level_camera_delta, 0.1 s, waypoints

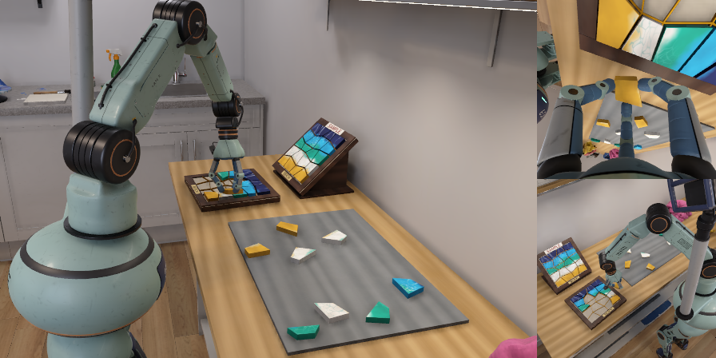R -108 575 1419, 5 97 -24, 99 -1 16, 36, tips 0 -26 146, 23 13 147, -22 13 146. Base. Camera 654, 1 36 93, 100 -1 0

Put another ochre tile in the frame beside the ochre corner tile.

R443501566499520495486t500505499i493496498m506498498 B500500500
